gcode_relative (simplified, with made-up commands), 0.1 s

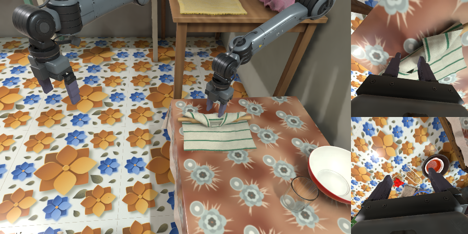R 531 -309 243, 0 0 -100, 0 100 0, 94. L 178 81 50, 0 1 -100, 29 96 1, 45. Base. Camera 890 206 698, -66 -27 -70, -42 91 4

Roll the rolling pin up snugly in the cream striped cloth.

T2 G91 G1 X11.7 Y6.6 Z0.1
